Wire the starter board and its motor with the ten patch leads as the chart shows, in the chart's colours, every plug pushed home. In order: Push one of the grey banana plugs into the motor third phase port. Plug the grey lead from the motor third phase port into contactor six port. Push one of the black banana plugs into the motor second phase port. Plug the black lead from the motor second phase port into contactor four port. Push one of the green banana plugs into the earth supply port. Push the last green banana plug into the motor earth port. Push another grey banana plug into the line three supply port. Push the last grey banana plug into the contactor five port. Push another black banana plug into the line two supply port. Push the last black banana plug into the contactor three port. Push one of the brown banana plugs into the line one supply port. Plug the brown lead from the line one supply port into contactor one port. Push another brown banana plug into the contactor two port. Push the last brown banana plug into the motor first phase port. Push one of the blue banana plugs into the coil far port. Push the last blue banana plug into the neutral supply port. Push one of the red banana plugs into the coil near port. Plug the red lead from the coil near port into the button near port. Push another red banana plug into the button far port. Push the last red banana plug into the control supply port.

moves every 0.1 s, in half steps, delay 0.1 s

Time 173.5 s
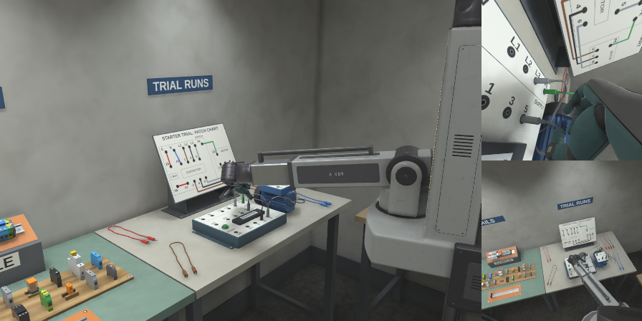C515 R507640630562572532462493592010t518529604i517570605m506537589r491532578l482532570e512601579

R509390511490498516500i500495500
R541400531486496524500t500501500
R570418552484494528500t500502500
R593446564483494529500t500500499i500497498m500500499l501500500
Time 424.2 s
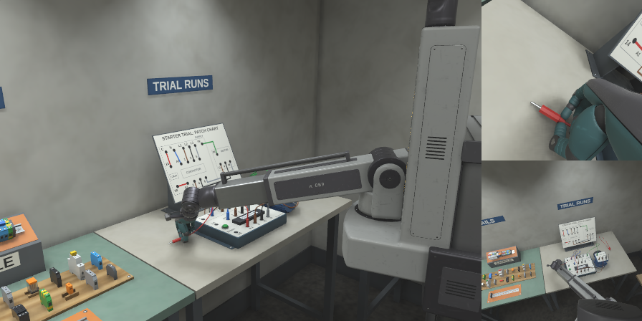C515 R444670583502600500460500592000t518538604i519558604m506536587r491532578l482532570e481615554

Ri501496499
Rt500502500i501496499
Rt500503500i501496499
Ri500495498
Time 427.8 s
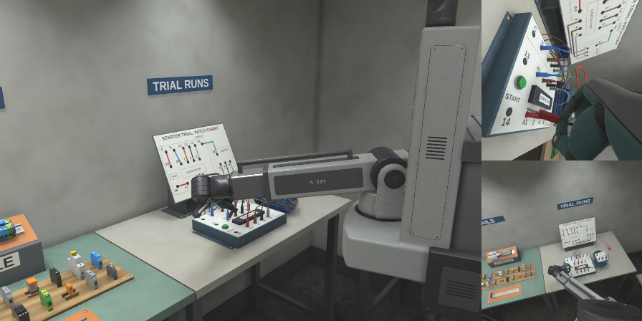C515 R497637577573564523478490597000t517540603i520552603m507533570r492529564l483531557e493600535

R524548517
R508532507
hold
hold
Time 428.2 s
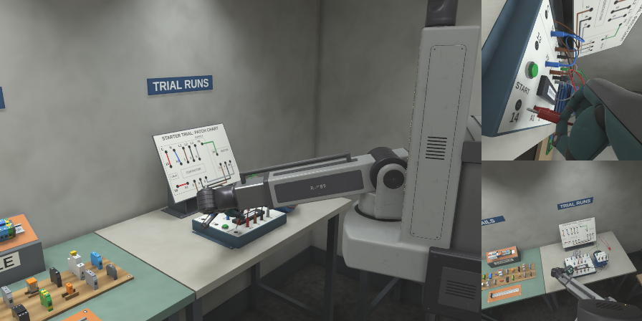C515 R502644580576560524478489597000t517540603i520552603m507533570r493529564l483531557e497610538

R500500503
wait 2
R501508504504502505500
R504514505509504508500
R504510505
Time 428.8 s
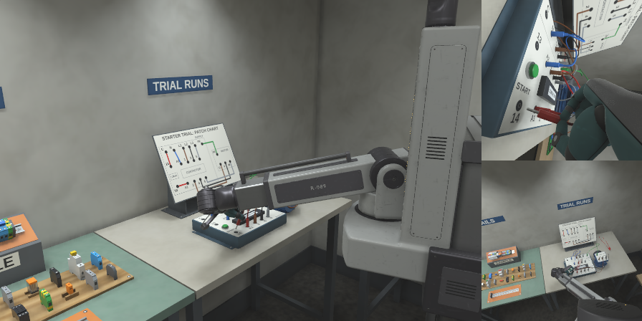C515 R502645580576561524479487597000t517540603i520552603m507533570r493529564l483531557e497610538

hold
hold
hold
R500506503501500502500
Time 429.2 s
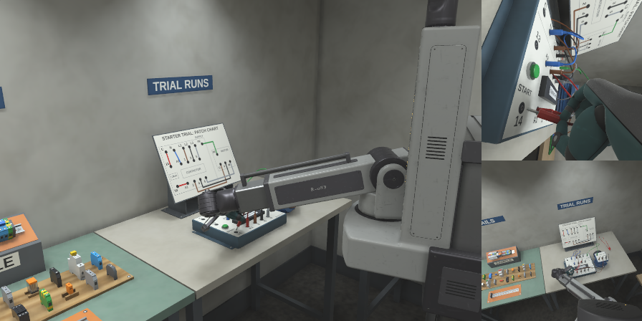C515 R503646580575562525481484597000t517540603i520552603m507533570r493529564l483531557e497612538

R498510501
R498510501
R498508501
R500508503
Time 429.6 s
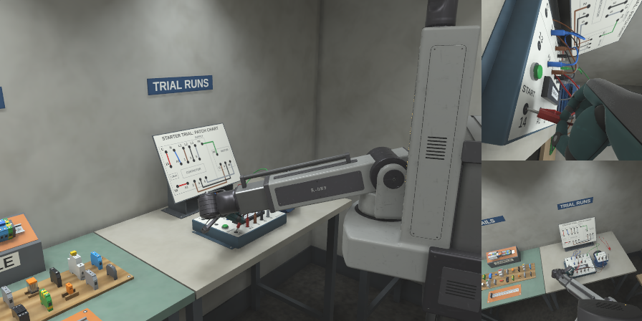C515 R503648580574562526481483597000t517540603i520552603m507533570r493529564l483531557e497613537

R497506503
R492500499498502504500
R487496497496502508500
R485498497496500511500
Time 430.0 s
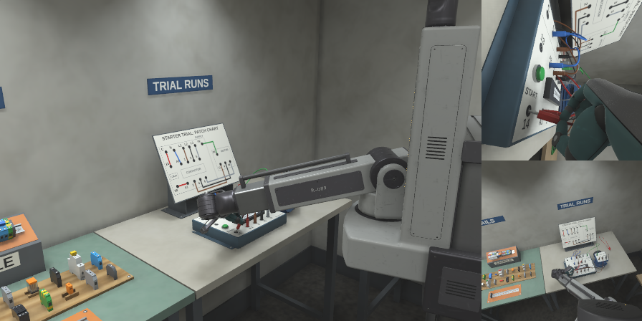C515 R501648580573564525482484597000t517540603i520552603m507533570r493529564l483531557e497613538

R485500497496500511500
R482504497498500510500
R483508498498500510500
R492514499
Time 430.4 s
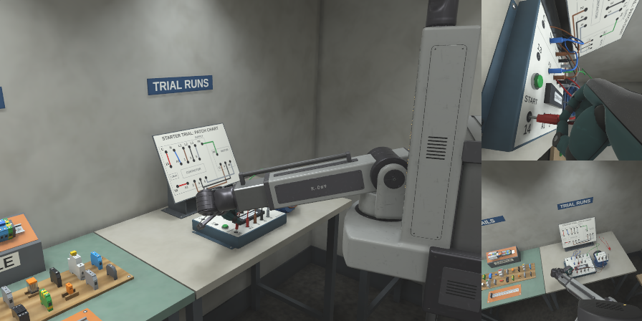C515 R498648579568570523483484597000t517541603i520551602m507533570r493529564l483531557e496610537

R500518503
R504514505
R505514503
R501512502
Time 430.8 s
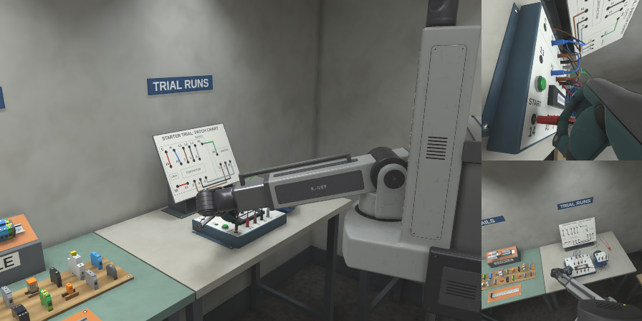C515 R498649579567571523483484597000t517541602i520551601m507533570r493529564l483531557e496611537

R498510501
R498510501
hold
R500510503
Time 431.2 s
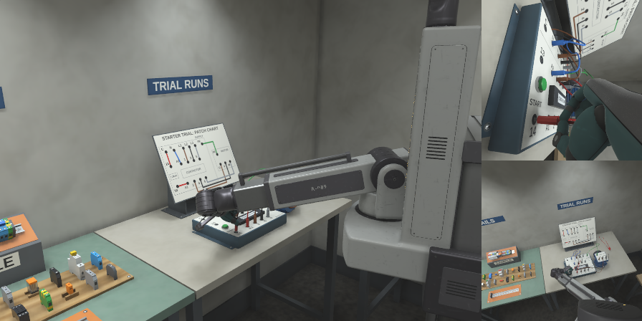C515 R497650579566571523483484597000t517541602i520552601m507533570r493529564l483531557e496611537

hold
Rt502507497i502493496m500500501r499500499l501500501
R503512503t503512493i503489492r499500500l501500502
R503518503t503514491i503487490l501500501
